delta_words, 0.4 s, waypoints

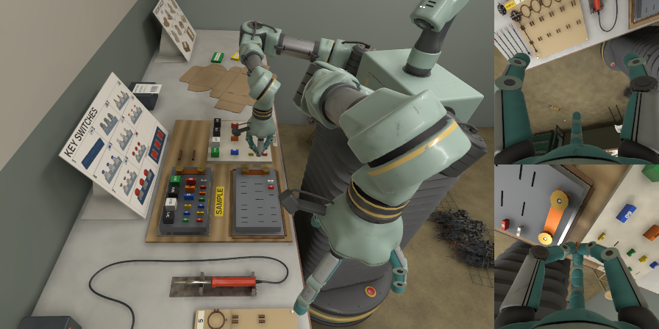R 64 662 744, 0 100 0, 0 0 100, 0, tips 0 -9 144, 5 5 144, -5 5 144. L 147 401 203, 0 100 0, -21 0 98, 142, tips 0 82 147, 71 -41 147, -71 -41 147. Base. Camera 754, 3 70 72, 100 -4 0

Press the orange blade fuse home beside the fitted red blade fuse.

R right 31 down 3 near 118 ccw 1 open 49t500533473i463476455m537476455 L near 1 B500500500
